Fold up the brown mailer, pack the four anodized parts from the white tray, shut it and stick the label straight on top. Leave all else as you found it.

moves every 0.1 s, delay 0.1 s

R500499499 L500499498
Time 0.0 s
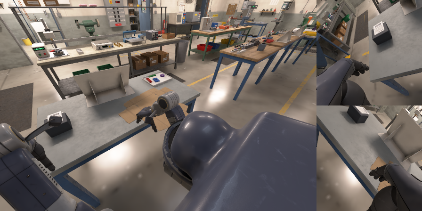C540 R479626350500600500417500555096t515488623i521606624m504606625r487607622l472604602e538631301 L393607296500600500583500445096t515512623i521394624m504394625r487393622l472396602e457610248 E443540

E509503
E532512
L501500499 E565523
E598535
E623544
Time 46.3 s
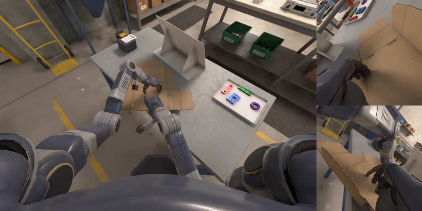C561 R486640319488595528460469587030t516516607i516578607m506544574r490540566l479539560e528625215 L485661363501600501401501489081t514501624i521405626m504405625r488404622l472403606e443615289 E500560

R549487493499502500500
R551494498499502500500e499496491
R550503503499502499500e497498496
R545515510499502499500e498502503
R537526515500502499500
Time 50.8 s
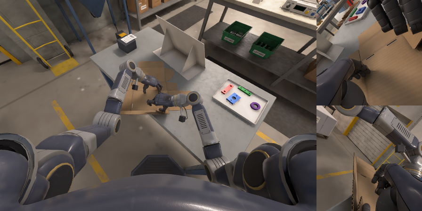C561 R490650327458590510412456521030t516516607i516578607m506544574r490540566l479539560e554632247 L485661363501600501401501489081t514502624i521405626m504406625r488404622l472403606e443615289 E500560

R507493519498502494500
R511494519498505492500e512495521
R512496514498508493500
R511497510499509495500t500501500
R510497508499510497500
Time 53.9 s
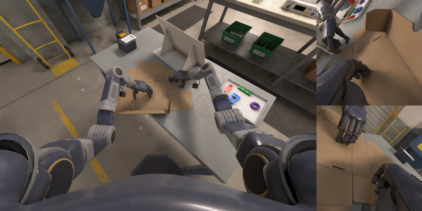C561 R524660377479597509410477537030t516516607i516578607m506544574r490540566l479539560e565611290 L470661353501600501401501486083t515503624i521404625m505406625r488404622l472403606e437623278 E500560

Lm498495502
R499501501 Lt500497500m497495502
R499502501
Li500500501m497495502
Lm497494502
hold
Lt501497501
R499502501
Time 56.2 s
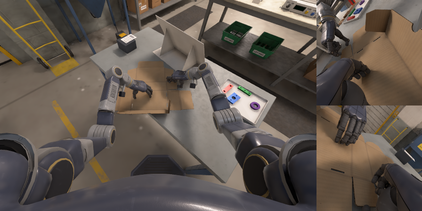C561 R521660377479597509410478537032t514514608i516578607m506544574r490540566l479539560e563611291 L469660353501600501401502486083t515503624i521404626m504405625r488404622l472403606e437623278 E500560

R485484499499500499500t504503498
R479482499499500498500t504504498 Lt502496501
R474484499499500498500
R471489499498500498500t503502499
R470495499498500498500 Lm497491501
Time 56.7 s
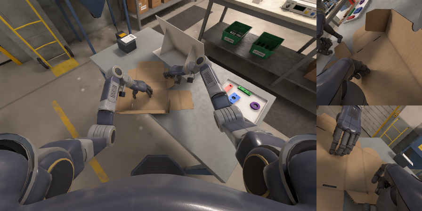C561 R515650377482598508409480537029t516518606i516578607m506544574r490540566l479539560e564610292 L469661353501600502401501486084t515503624i521404626m503403625r488404622l472403606e437623279 E500560

R470500499 Lt502496501
R471505498t502498500
R472509499t501497501 Lm498494501
R474513499 Lm499495502
R476513500t500498500
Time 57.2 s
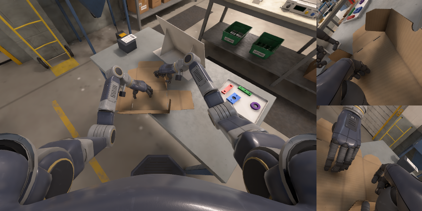C561 R500648377484599507409483538028t518518606i516578607m506544574r490540566l479539560e558609295 L470660353501600501401501486084t515502624i521404626m503401625r488404622l472403606e437623279 E500560

R479517499t499498500 Lt501497501m499496502
R482519500
R486522500t499499500 Lm498496501
R491525500t499499500 Lm498497501
R496515500t498499500 Lt500497501
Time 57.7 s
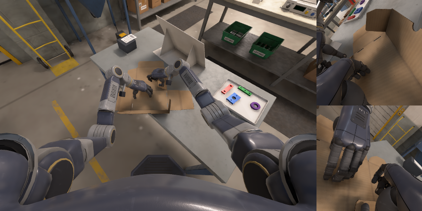C561 R490657376484599507409483538031t517516607i516578607m506544574r490540566l479539560e552609296 L470660353501600502401501486084t516502625i521404626m504402626r488404622l472403606e437623278 E500560

R501494501
R506481501t499500500 Lt500497500m499498501
R510478500e513498500
R515480500
R518483501t500501500
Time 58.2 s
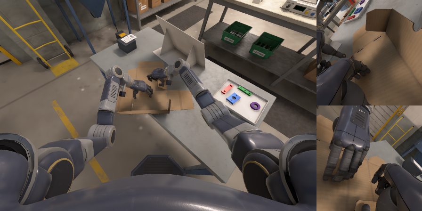C561 R491655376484598507409483538031t515515607i516578607m506544574r490540566l479539560e553609295 L470660353501600501401501486084t516503625i521404626m504402625r488404622l472403606e437623278 E500560

R520487501 Lt499497500m499499501
R521490501
R521493501 Lt499496501
R518496501 Lt499496501m499500502
R515499500
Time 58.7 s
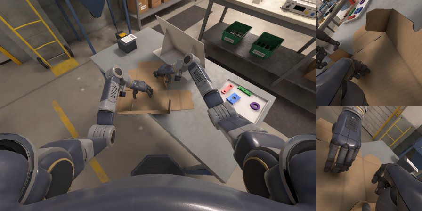C561 R503648376484598507409482538030t515516607i516578607m506544574r490540566l479539560e560609294 L470661353501600501401501485085t516503624i521404626m504402625r488404622l472403606e437623278 E500560

R513499501
R513494501 Lt499495501m499500502
R513485501
R518486494 Lm499501502
R530496483500500501500
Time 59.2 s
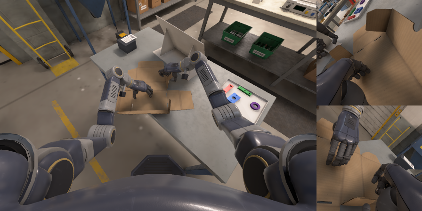C561 R510644377484598507409482538030t515516607i516578607m506544574r490540566l479539560e563609294 L470661353501600501401501485085t515503624i521404626m504403625r488404622l472403606e437623278 E500560

R539508475
R541515472500500502500
R540520472
R539522473500500501500e511515470 Lt498494501m500502502
R537523475500500501500
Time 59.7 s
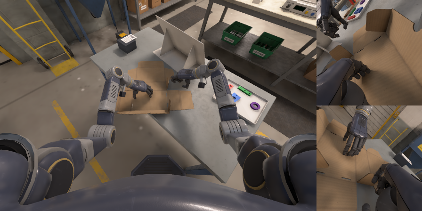C561 R529648364481598508410480538030t515516607i516578607m506544574r490540566l479539560e570618279 L470661353501600502401502485085t515503624i521404626m504403625r488404622l472403606e437623278 E500560

R534523477500499501500 Lt498494500
R527521482
R518519488500500500500 Lt498493500
R509513494
R503506498
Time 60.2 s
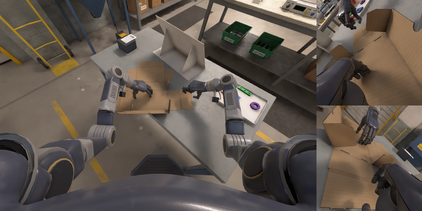C561 R545659353479597509410477537030t515516607i516578607m506544574r490540566l479539560e572623267 L470661353502600502401502485085t515504624i521404626m504403625r488404622l472403606e437623278 E500560

Lm500503501
Lt498492501
hold
R499502501 L499517497m500504502
R499507501 L498520497
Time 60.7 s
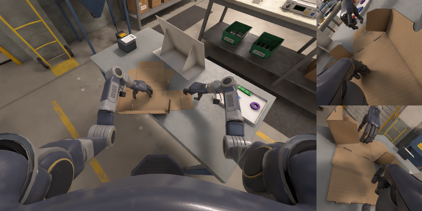C561 R546661352480597509410478537030t515516607i516578607m506544574r490540566l479539560e572623267 L470661353501600502401501485085t515503624i521404626m504403625r488404622l472403606e437623278 E500560

R499511501 L498521497t497491502
R499512501 Lm499504502
R499496501 L499501501500500500500t497490502
Lm499504502
Lt499495500m500504501
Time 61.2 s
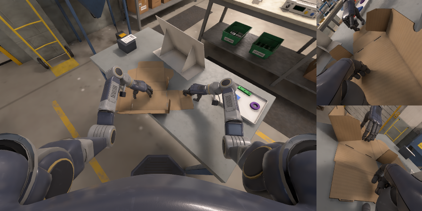C561 R546663352480598509410478537030t515516607i516578607m506544574r490540566l479539560e572624267 L470660353501600502401501485081t514500625i521404626m504403626r488404622l472403606e437623278 E500560

Lt499500500m500500499
Lt499502499
R500500499 L500504498m501499499
R499502500 L499508499t501503499
R498505500 L499510499t501504500m500498500
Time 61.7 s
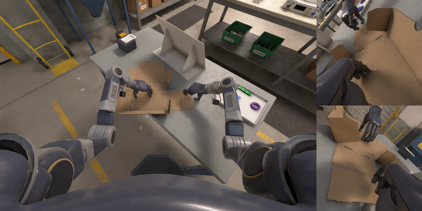C561 R546662352480598509410478537030t515516607i516578607m506544574r490540566l479539560e572624265 L470660353501600502401501485078t513498625i521404626m504406625r488404622l472403606e437623277 E500560

R498509499 L498514498t501504500
R497509500 L498515498
R495506500 Lt501504499m499496500
R491506500t501499500 Lt501504499
R487506500499500501500 Lt502505500m500495501
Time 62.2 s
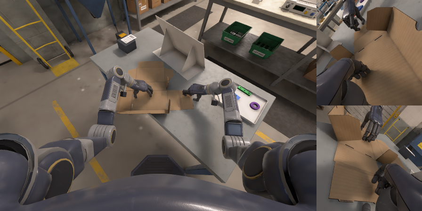C561 R546664353480598509410478537029t515517607i516578607m506544574r490540566l479539560e571624267 L470661355500600503401500485080t514500625i521404626m504407625r488404622l472403606e437623279 E500560

R488506500 Lt502505500
Rt502500500 Lm500494501
R491507499t503501500 Lt502505499i500499499
Lt502505499m499493501
R491505499 Lt502506499
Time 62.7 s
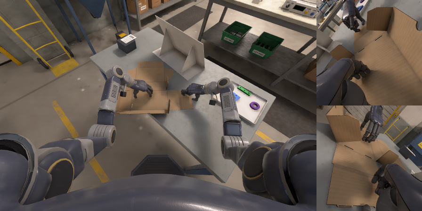C561 R543664353481598509410479538032t514514607i516578607m506544574r490540566l479539560e570624267 L470661355500600503401501485080t515501625i521404625m504407625r488404622l472403606e437623279 E500560

R491502499t503502499 Lm499492501
R492501499t504503499 Lm499491501
R493500499
R493499499 Lm499491501
R493498499t504504498 Lt502502500m499490501
R493497499 Lt502501500
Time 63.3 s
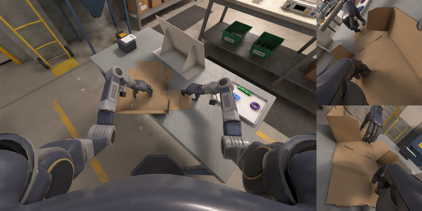C561 R543663352480598509410478538032t515514608i516578607m506544574r490540566l479539560e570624266 L470661354501600503401501485085t515505624i521404625m504406625r488404622l472403606e437623278 E500560

R493497499 Lm498489501
R492497499t503505497 Lt502499500
R492497499 Lm498488500
R492497499 Lt502498501m498488501
R492497500t502504497 Lm498487501
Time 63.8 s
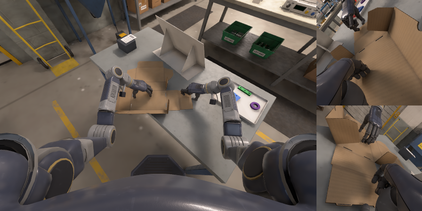C561 R543662352480598509410478537031t516516607i516578607m506544574r490540566l479539560e570624266 L469661355501600504401502485086t514506624i521404625m504406625r488404622l472403606e436623278 E500560

R496497500t499500500 Lt503496501m499490501
R499496500t498497501 L500515496498500500500t503496500
R499496500t498496501
R499496500 Lt503496501m500493501
R498495500 Lt504495501m500494500
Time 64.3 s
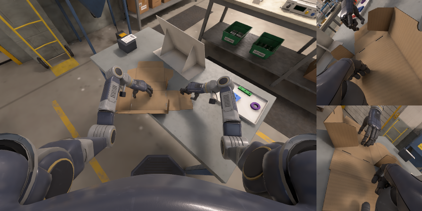C561 R541660352479597509410478538029t517517606i516578607m506544574r490540566l479539560e571624266 L470661355502600504401502485088t514505624i521404625m503401625r488404622l472403606e437623278 E500560

R498494500 Lt504494501
R497493501 L500515496m500495500
R496492501 Lt504493502m500496501
R495490500500500499500 Lt504492502
R494489500499500498500 Lm499497501
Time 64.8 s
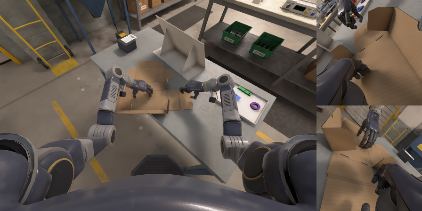C561 R540656352479597509410478538030t516516607i516578607m506544574r490540566l479539560e571624267 L470661355501600503401502485088t515505624i521404625m504401625r488404622l472403606e437623278 E500560

R489487500499500498500 Lt503491502m499498501
R484484500499500498500
R479484500499500498500 Lt504490501m500499501
R476487500499500498500
R474492500 Lt504489501m500500501
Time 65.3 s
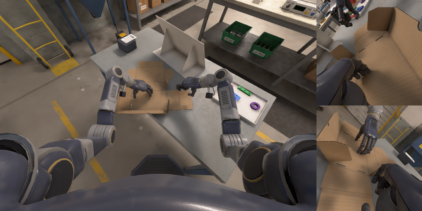C561 R533649352483598507409481538030t516516607i516578607m506544574r490540566l479539560e570623269 L470661355501600503401502485088t515505624i521404625m504401625r488404622l472403606e437623278 E500560

R473497500
R472502500 Lt504488502m500501502
R473506500 Lt504487502m500502502
R480506500e498500501
R491504500 Lt504486502m500503501
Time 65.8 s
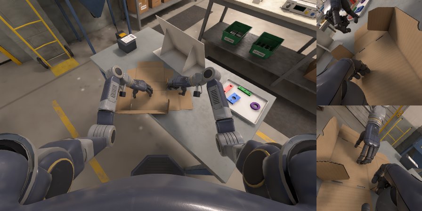C561 R519648352484598507409483538030t516516607i516578607m506544574r490540566l479539560e566624270 L470661355501600504401502485088t515505624i521404625m504401625r488404622l472403606e437623278 E500560

R499501500 Lm500504501
Lt504486502m500505501
Lt504485502
Lm500505501
R502500500 Lt504484501m500506501
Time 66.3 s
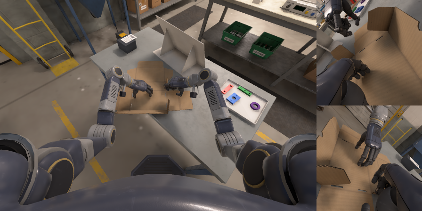C561 R517649352484598507409482538030t516516607i516578607m506544574r490540566l479539560e567624270 L470661355501600503401502485088t515505624i521404625m504401625r488404622l472403606e437623278 E500560

R518501500 Lt504483501
R536503500501500502500 Lt504482502m500507502
R544510500 Lm500508502
R543516500501500502500 Lt504482502
R538519500 Lt504481502m500509501
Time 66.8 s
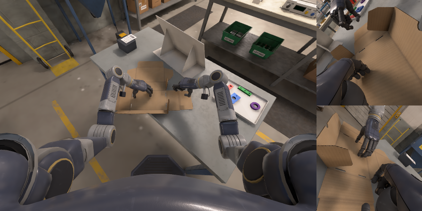C561 R534652352481598508410479538030t516516607i516578607m506544574r490540566l479539560e570624267 L470661355501600504401502485088t515505624i521404625m504401625r488404622l472403606e437623278 E500560

R532519500500500501500 Lm500510501
R523517500500500501500 Lt504480502
R514515500 Lm500511501
R506509500 Lt504479502
Lm500511501
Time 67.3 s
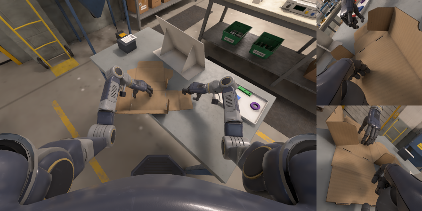C561 R545660351479597509410477538030t516516607i516578607m506544574r490540566l479539560e571624266 L470661355501600503401501485087t515505624i521404625m504402625r488404622l472403606e437623278 E500560

hold
Lm500512501
hold
Lt503480501m501513501
hold
R499499500
Lt503479501m501514501
Lt503479502
Lm500514501
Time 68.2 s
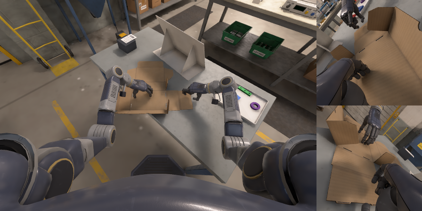C561 R545660351480598509410478538030t516516607i516578607m506544574r490540566l479539560e571624266 L470661355501600503401501485085t515504624i521404625m504403625r488404622l472403606e437623278 E500560

Lm500514501
R499503500 Lm500514501
R499507500 L500516496
R499510500
R499512501
R498510501 Lt502479501
R495506500 L499517496t502479501
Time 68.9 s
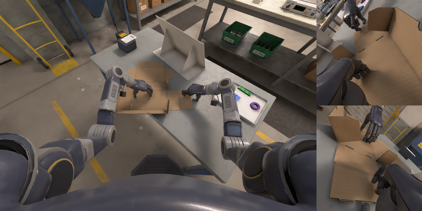C561 R545664352479597509410478538030t516517607i516578607m506544574r490540566l479539560e571624266 L470661355501600503401502485084t515503625i521404625m504405625r488404622l472403606e437622279 E500560

R491506500t499499500
R487505500500500501500 Lm501511500
R487505500 Lm501510500
Lt502480501
Rt502500500 Lt502480501m501509501
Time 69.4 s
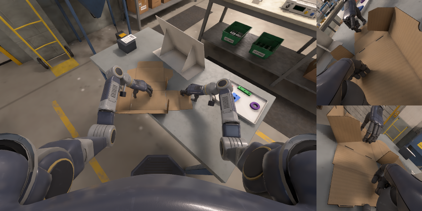C561 R542664352480598510410478538031t514515607i516578607m506544574r490540566l479539560e569625266 L470661355501600504401501485083t515503625i521404625m504406625r488404622l472403606e437622279 E500560

Rt503501500
Lm501508501
Lm501508501
Rt504502499 Lm501507501
Rt504503499
hold
Rt504503499
R492505499t504503499 Lt502481501m501506501
R492502499
R492501499t504503499
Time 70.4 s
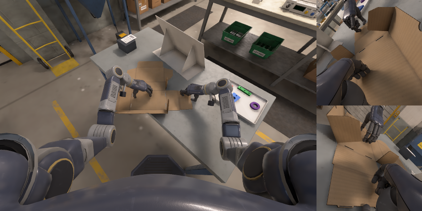C561 R542664352480598510410478538031t515515607i516578607m506544574r490540566l479539560e569625266 L469661355501600504401501484083t515503624i521404625m504406625r488404622l472403606e437623279 E500560

R492500499t505504499 Lm501505502
hold
R491500499
Rt504505498 Lm500504502
R491499499
hold
R491499499 Lm500503501
